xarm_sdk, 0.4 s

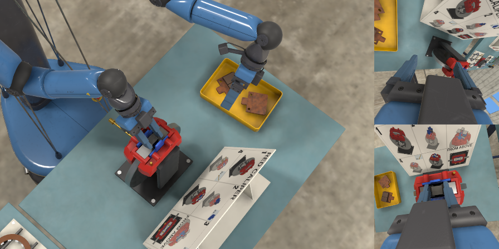R 595 -45 292, 58 0 -82, 0 -100 0, 35. L 685 199 304, -2 -51 -86, 23 -84 49, 94. Base. Camera 950 -411 1716, -20 30 -93, 77 64 4
right.set_servo_cartesian([594.7, -45.3, 291.7, 179.8, -35.2, 0.2])
right.set_gripper_position(315)
left.set_servo_cartesian([685.0, 199.3, 304.4, 150.3, 7.7, 11.1])
left.set_gripper_position(847)
base.move(0.0, 0.0, 0.0)

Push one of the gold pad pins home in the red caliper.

right.set_servo_cartesian([586.6, -46.7, 323.4, 180.2, -36.2, 0.0])
right.set_gripper_position(365)
left.set_servo_cartesian([684.9, 199.1, 304.5, 150.3, 7.7, 11.1])
base.move(0.1, -0.1, 0.0)
